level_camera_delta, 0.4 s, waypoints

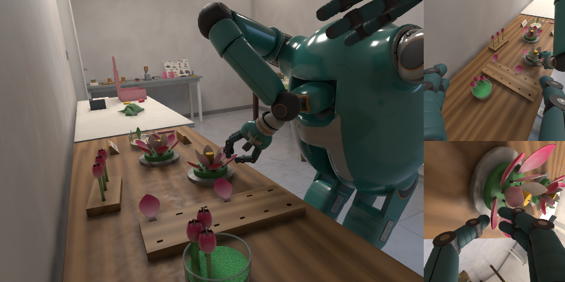R 52 306 792, -52 70 49, -72 -67 21, 11, tips 0 -15 146, 12 14 147, -12 13 147. L 176 -16 392, -76 50 42, 55 13 83, 126, tips 0 75 145, 12 -74 147, -12 -74 147. Base. Camera 1159, -2 31 95, 100 6 0

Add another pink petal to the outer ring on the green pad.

R510479483492502497503t500499500i500503500m500501500 B500500500
